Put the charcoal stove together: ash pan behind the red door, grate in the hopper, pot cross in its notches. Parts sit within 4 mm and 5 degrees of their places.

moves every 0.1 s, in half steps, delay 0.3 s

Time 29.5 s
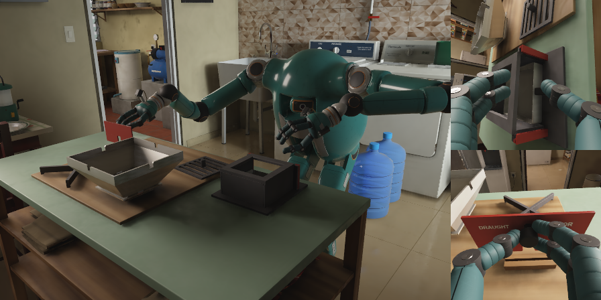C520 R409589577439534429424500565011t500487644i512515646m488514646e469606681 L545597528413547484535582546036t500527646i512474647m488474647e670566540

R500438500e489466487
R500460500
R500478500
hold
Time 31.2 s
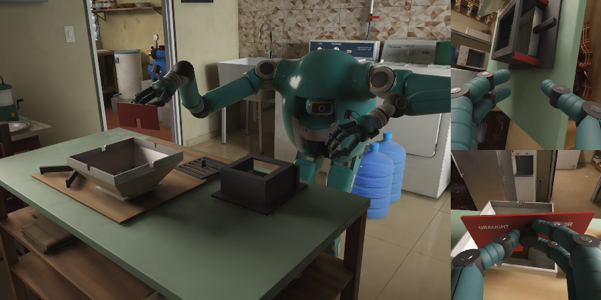C520 R436566540452534419414500551011t500487644i512515646m488514646e472593645 L578597513417547470527582551036t500527646i512474647m488474647e700566547

hold
hold
hold
R521500497
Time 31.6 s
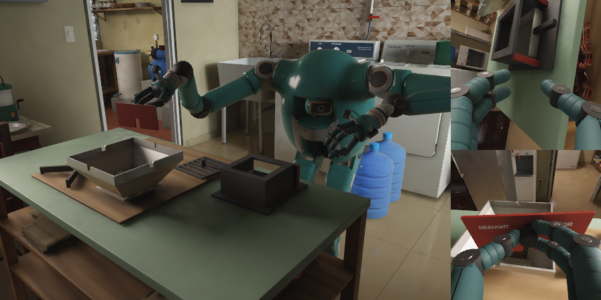C520 R436566540452534419414500551011t500487644i512515646m488514646e472593646 L577597514417547470527582551036t500527646i512474647m488474647e699566547

R546502491
R568504487499502502500
R583502484499504502500
R594504481498504499500
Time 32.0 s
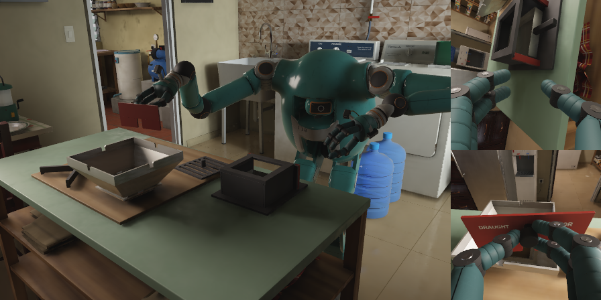C520 R439566539452534419414500551011t500487644i512515646m488514646e472593645 L577597514417547470527582551036t500527646i512474647m488474647e699566547

R600506481498504499500e525514461
R600506481499504502500e525510459
R598506480499504502500e531510454
R598506480498504501500e535512451
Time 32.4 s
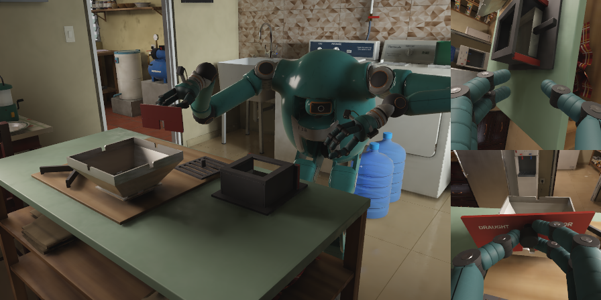C520 R458567536450533420415500553011t500487644i512515646m488514646e477597639 L577597514417547470527582551036t500527646i512474647m488474647e699566547

R600508481e540510449
R600510481499504502500e545508448
R598508482e547504446
R600510481498504499500e551504447
